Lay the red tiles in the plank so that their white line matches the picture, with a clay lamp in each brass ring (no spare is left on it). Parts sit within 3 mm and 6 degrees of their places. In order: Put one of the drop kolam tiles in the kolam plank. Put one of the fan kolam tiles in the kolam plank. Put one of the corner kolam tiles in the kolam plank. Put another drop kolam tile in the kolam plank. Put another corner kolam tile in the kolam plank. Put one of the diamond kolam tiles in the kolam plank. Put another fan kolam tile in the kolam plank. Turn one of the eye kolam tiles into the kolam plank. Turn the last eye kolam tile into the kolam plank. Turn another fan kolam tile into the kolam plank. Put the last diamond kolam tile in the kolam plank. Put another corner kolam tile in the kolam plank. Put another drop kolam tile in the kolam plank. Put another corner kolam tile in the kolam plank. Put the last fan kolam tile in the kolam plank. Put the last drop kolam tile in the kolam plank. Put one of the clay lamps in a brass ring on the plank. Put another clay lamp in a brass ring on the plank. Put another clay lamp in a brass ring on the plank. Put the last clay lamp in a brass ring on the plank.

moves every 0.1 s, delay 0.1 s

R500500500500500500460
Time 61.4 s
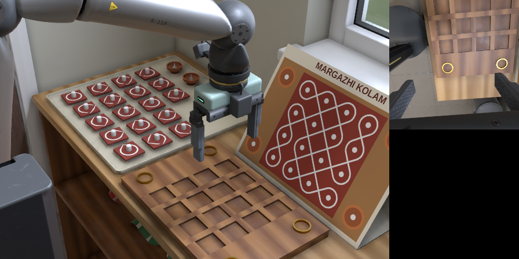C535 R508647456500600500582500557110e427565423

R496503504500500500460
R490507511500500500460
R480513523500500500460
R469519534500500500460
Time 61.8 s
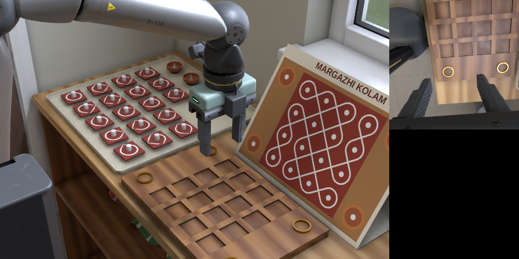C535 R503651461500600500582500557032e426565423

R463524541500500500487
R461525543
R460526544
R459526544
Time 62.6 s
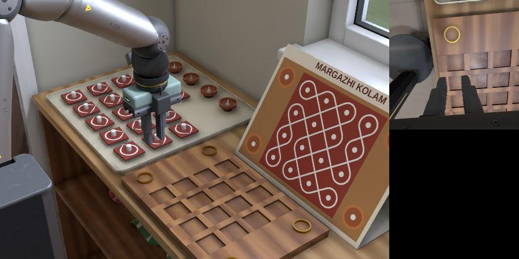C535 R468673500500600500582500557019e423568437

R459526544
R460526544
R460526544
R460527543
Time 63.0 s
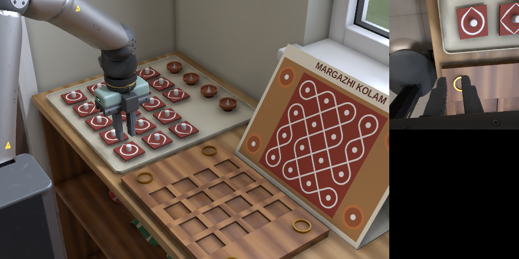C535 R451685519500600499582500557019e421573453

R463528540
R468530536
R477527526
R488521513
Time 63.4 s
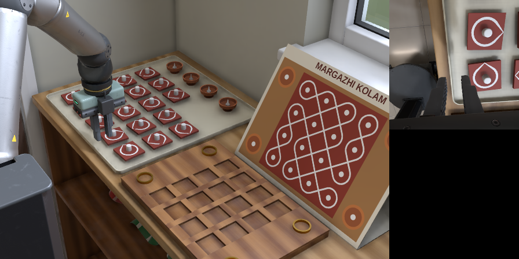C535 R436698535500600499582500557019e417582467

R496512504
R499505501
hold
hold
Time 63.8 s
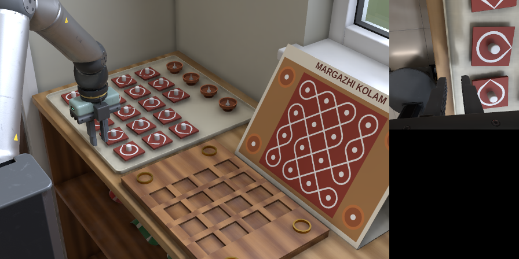C535 R435701536500600500582500557019e417583470

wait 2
R498503499500501500500
R496506498
R497512499
R499517500
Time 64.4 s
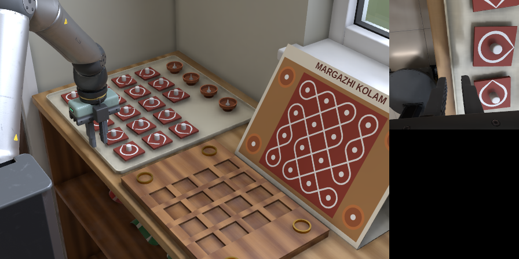C535 R434703536500600500582500557019e417584471

R500517500
R500513500
R500507500
hold
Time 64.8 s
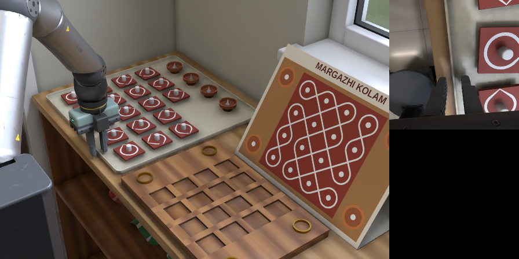C535 R434709536500600500582500557019e417587474

hold
R500500500500500500481
hold
hold
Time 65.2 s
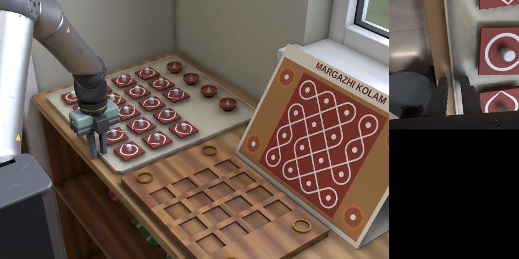C535 R434709536500600500582500557003e417587474

hold
R500500499
R498500496
R496500492
R493500485
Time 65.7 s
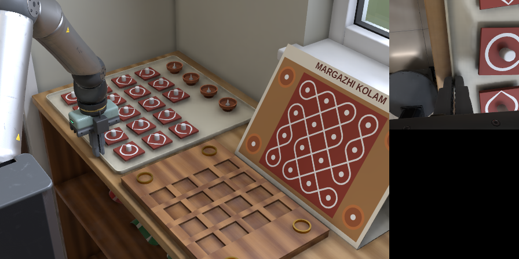C535 R434709534500600500582500557003e417586473

R491500482
R490500482
R491500484
R494500489
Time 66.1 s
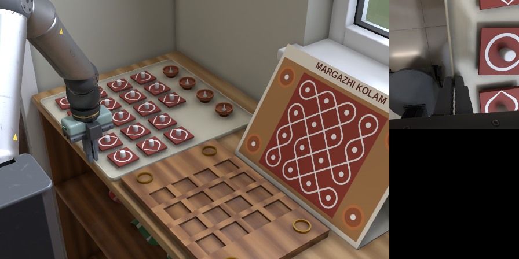C535 R430709528500600501582500557003e415583469

R496500493499500500516
hold
hold
hold
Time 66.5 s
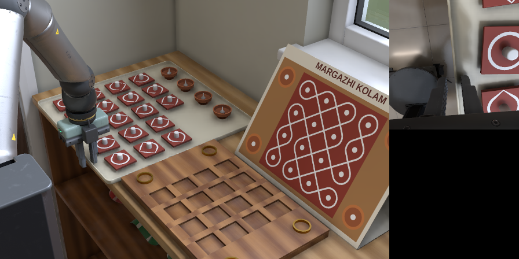C535 R429709526500600500582500557019e415582468

hold
hold
R501490502
R502479509501500500512
R507475529503502501500
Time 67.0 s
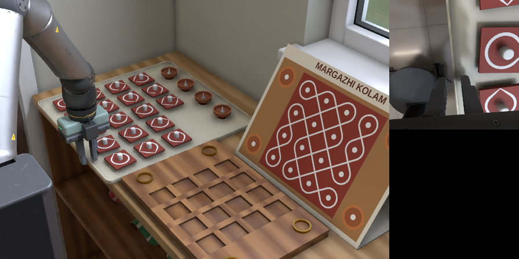C535 R430705528500600501582500557021e415581466

R513478549504505502500
R516485561505506503500
R517491566506506503500
R518495569506506503500
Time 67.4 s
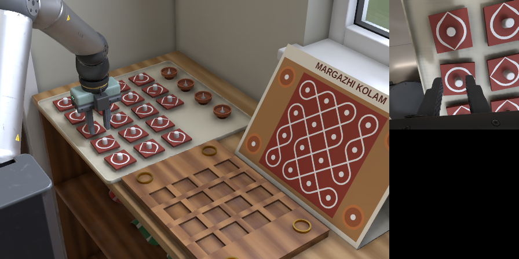C535 R436697553497600508587499549031e419589475

R518496569506506503500
R517496568507507503500
R517496568507506503500
R516499562506505503500
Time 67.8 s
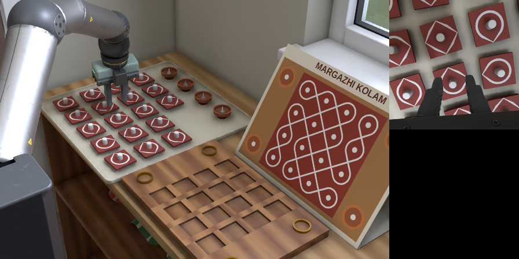C535 R444695583493598517591499541031e425607491

R514502553505505503500
R509504537504504502500
R505507521
R503505509
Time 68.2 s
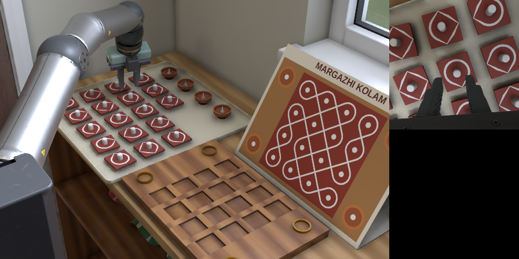C535 R448697599491597522593500536031e430628500

R501502503
R500500501501500500500
hold
R500501500
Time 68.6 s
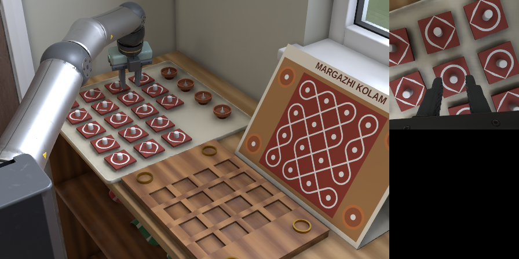C535 R449697600491597523593500536031e431630500

R499508500
R499518499
R499520500
R500515500
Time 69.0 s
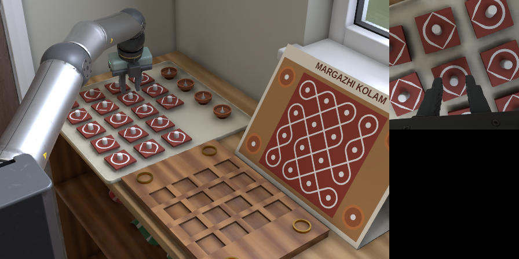C535 R448703600491597523593500536031e431631501

R500509500
hold
hold
R500500500500501500469
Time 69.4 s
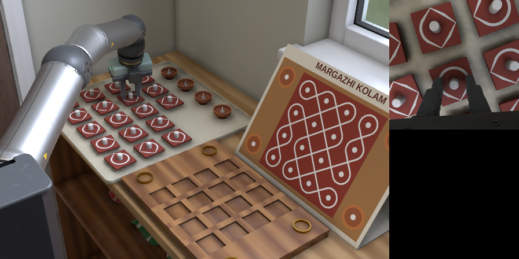C535 R448706600491597523593500536031e431632501

R500500500
R500500500500500500500
hold
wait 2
R501489499
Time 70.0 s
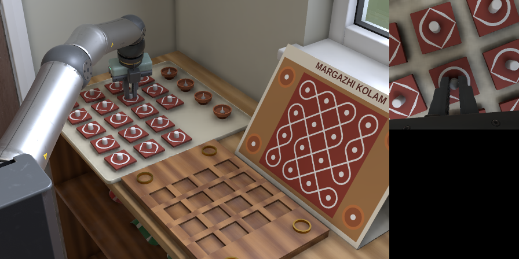C535 R448706600491597523593500536012e431632501

R504478495
R515471480
R528472464
R537479453
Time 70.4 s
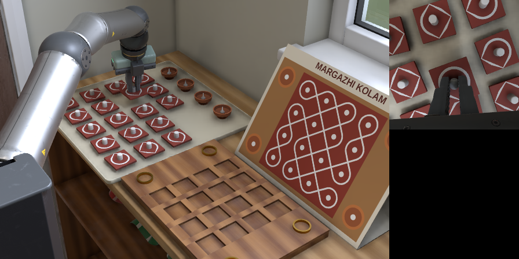C535 R455695592492597523593500536012e433617494

R541491447
R543497445499501500500
R543498445
R542499446
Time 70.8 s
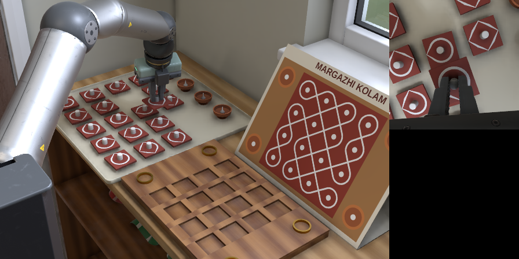C535 R474692568492597523594500535012e441599480

R543499445
R543499445
R543499445500501500500
R542499446
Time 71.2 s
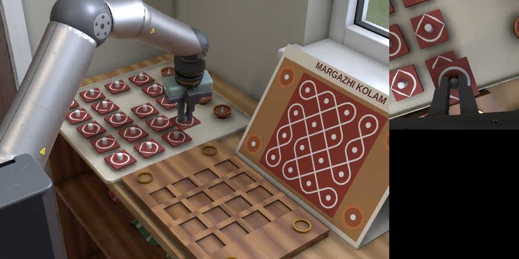C535 R492692543492597523594500534012e449591467

R542500447
R539502450
R535505456
R524508469
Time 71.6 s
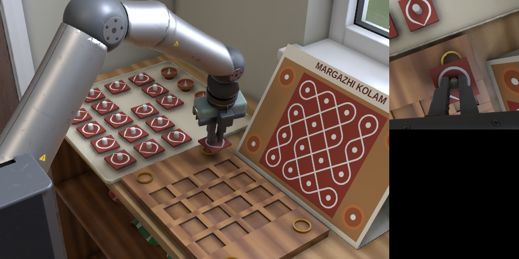C535 R510693521492597523594500534012e457588456

R513509484
R505506494
hold
R500500500500501500500
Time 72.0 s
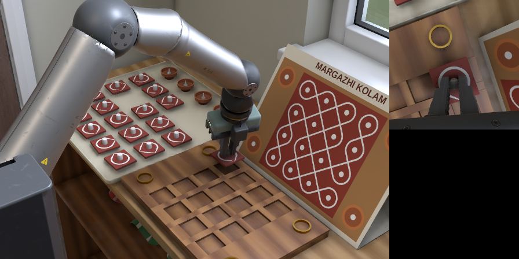C535 R513695517492597523594500534012e459589455

hold
R500501500
R499508500
R499515500
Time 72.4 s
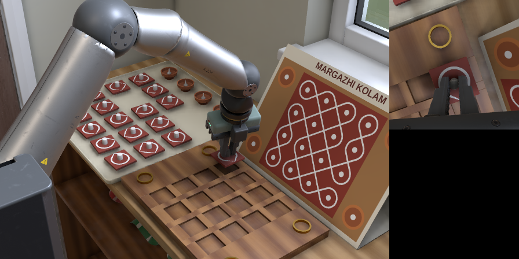C535 R513697517492597523594500533012e460589455

R499515500
R500511500
R500508500
R500505500500500500519
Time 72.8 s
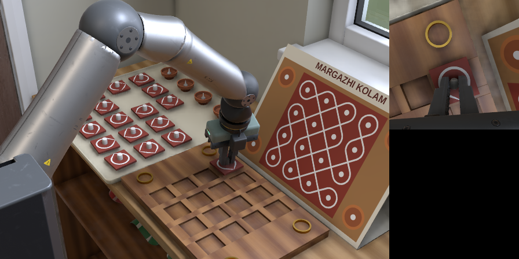C535 R513702517492597523594500533012e462591457

hold
hold
hold
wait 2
R499491501
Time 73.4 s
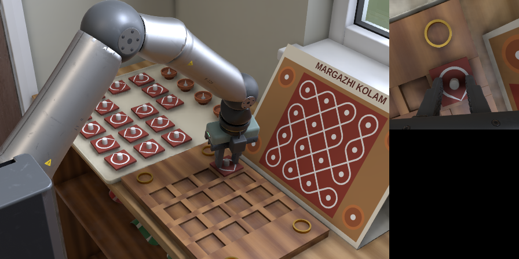C535 R513703517492597523594500533031e462592457

R496482502499499500500
R480477509497497498500
R463478517495494497500
R451486523494492496500
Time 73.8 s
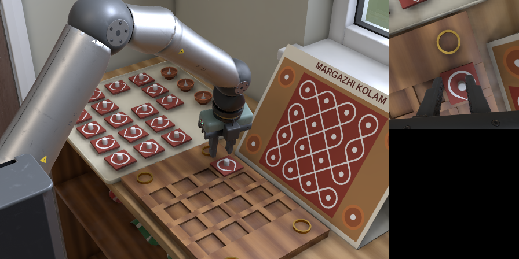C535 R504694521493598519593499538031e453587457

R447496524493491496500
R445502525492490496500
R445505524492490496500
R449507523493491497500
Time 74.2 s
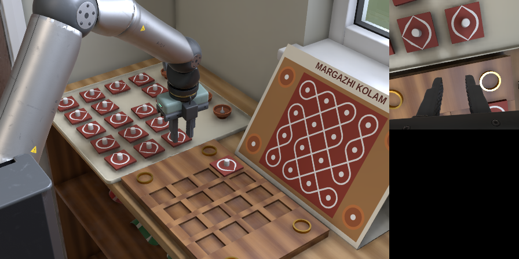C535 R480694532498600507586498551031e440585465

R456508520494493498500
R470509514496495499500
R483509508498497499500
R493505503
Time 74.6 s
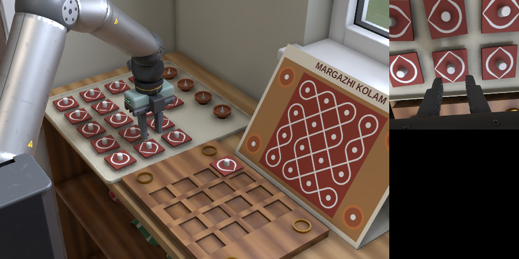C535 R466698538500600500582500558031e433588471

hold
hold
hold
R500510501
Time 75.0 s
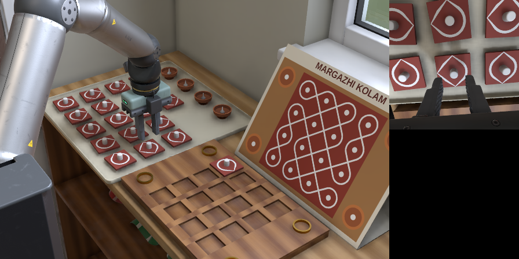C535 R466698538500600500581500558031e433588471

R500519501
R500521500
R500515499
R500508499
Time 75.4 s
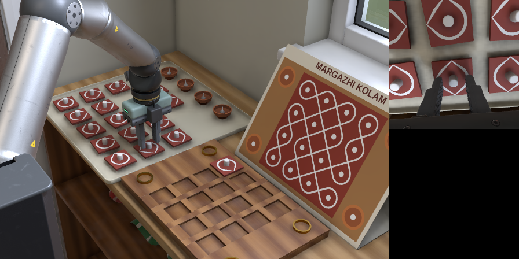C535 R466706538500600500582500558031e434591474

R500503500
hold
R500500500500500500469
hold
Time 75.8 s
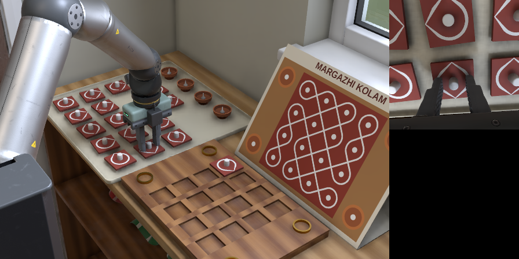C535 R466706538500600500582500558013e435591475

hold
hold
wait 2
R500490500
R504480498
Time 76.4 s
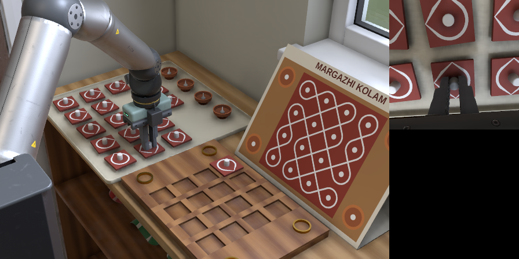C535 R466705538500600500582500558012e434590474

R518472490
R533471480
R544479473
R550489470
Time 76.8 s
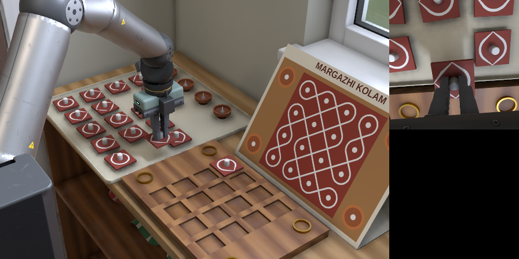C535 R478694531500600501581499558012e438585466

R553496468499501500500
R553498467
R553499468
R552500469
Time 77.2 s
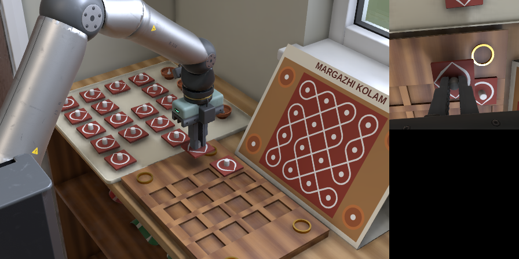C535 R502692516500600500582500557012e449586461

R548503471500501500500
R542505474
R530507482
R516509490
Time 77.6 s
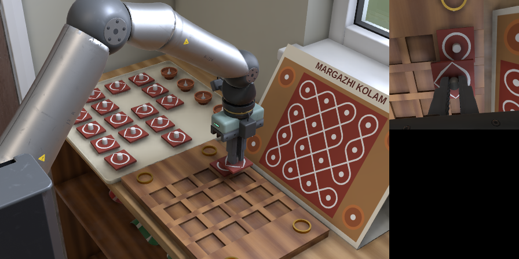C535 R520695505500600500582500557012e458590458

R506505497
hold
R500500500
hold
R500502500
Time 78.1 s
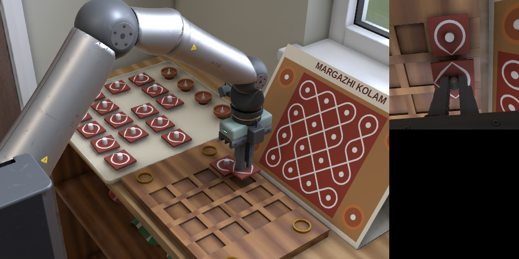C535 R522696504500600500582500557012e459591458

R500509500501500500500
R500516500
R500515500
R500511500
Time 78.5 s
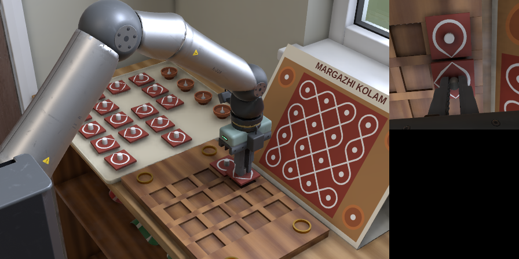C535 R522701504500600501582500557012e461593459

R500507500
R500505500500500500519
hold
hold
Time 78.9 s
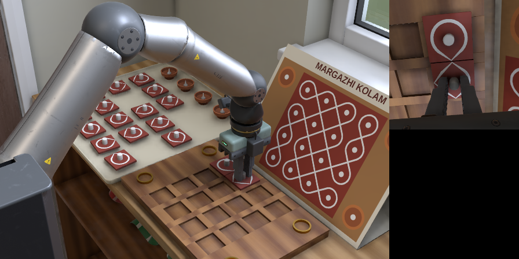C535 R521704504500600501582500557031e462594460

hold
R500500500
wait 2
R498491501
R494482505
R479478516
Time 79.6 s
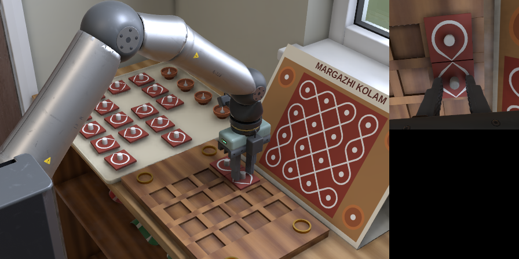C535 R520700505500600501582499557031e460592459

R463481528500499500500
R453488535500498500500
R451495537500498500500
R450499538
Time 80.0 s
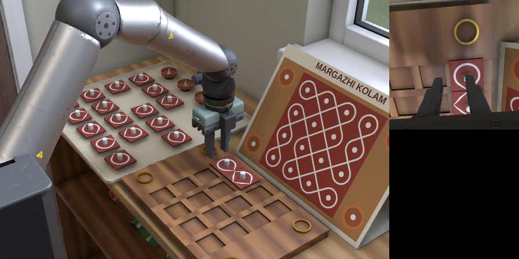C535 R502694520500600501581499558031e449588463

R449500538500499500500
R449501538500498500500e475503518
R449501538499498500500
R449501538499498500500
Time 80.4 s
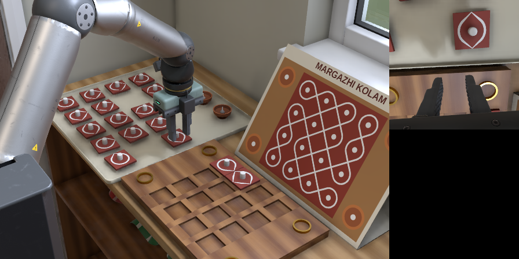C535 R479694537501600500580499560031e438589470

R451502537
R454503535501499500500
R458505531500498501500
R471507522
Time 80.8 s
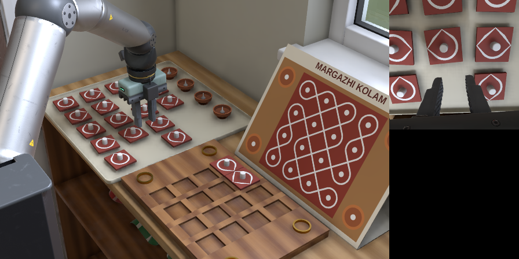C535 R459696552500600500578500562031e430593478

R485508512
R494504504
hold
R500500500
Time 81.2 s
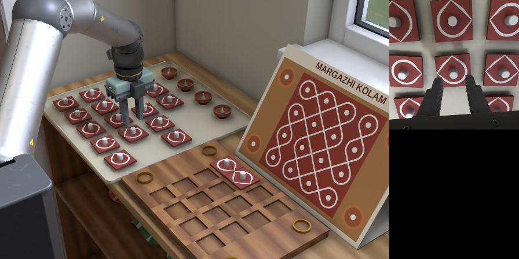C535 R454698555500600500578500562031e428595480

hold
R500502500
R500510500
R500519500
R501520500
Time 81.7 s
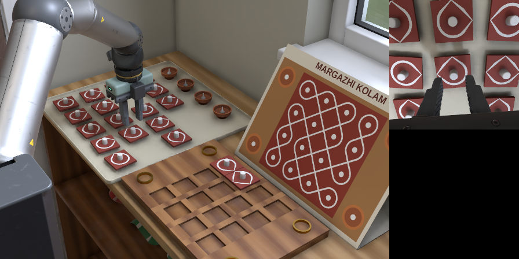C535 R454701555500600500578500562031e429597482

R500515500
R500508500501500499500
hold
R500500500500500500500
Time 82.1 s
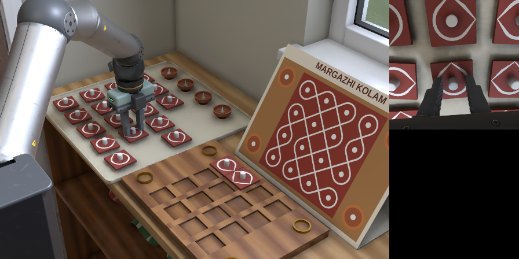C535 R454706555500600500578499562031e429598483

R500500500500500500469
hold
hold
hold
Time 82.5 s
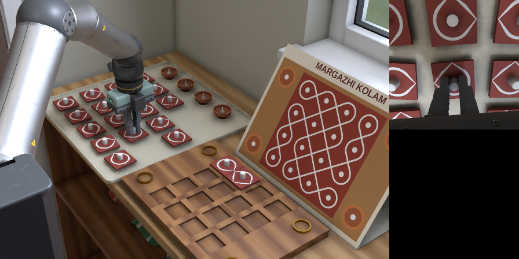C535 R454706555501600500578499562012e429598483

hold
hold
R501490500
R504479497
R517472486
